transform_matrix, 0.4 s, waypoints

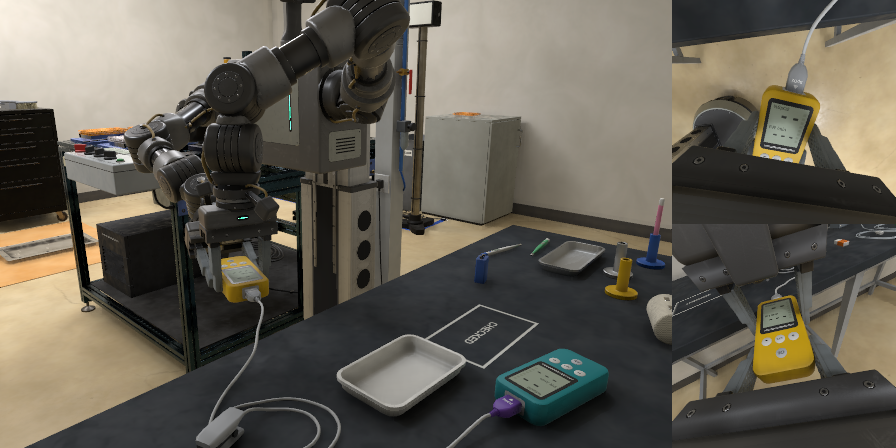R 517 356 32, 31 84 -45, 94 -34 0, 65. L 534 401 42, 0 0 -100, 94 -33 0, 64. Camera 980 1031 352, -70 -66 -28, -69 73 0
right matrix: 0.155 0.939 0.307 0.517 0.418 -0.344 0.841 0.356 0.895 -0.002 -0.446 0.032; gripper: 0.065
left matrix: 0.335 0.942 0.004 0.534 0.942 -0.335 -0.001 0.401 0.001 0.004 -1.000 0.042; gripper: 0.064

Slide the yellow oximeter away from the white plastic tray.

right matrix: 0.151 0.939 0.308 0.517 0.412 -0.343 0.844 0.356 0.898 0.000 -0.439 0.034; gripper: 0.086
left matrix: 0.334 0.942 0.003 0.533 0.942 -0.334 0.002 0.401 0.003 0.003 -1.000 0.042; gripper: 0.055
